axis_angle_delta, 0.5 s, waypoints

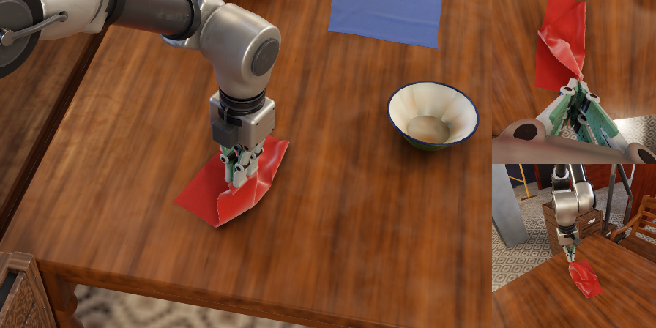R 634 460 868, 0 1 -100, 90 -44 -1, 2. Camera 797 -334 1789, -13 65 -75, 98 20 1

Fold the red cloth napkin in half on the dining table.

position: 3.0 -2.4 -1.0; rotation: -0.11 -0.94 0.33 0.1; gripper: 0.0
